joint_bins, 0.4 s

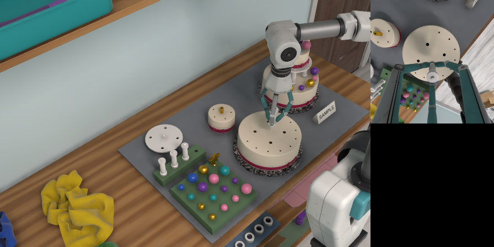R joints 118 58 -103 119 -75 91 59, 406 -188 174, 0 1 -100, -100 -2 0, 14, tips 0 -14 199, 12 7 200, -11 6 199. Torso joints 313. Camera -177 645 1158, 56 -44 -71, -65 -76 -4

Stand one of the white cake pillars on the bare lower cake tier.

131 145 125 138 126 132 122 0 128 128 128 128 128 128 128 128 128 128
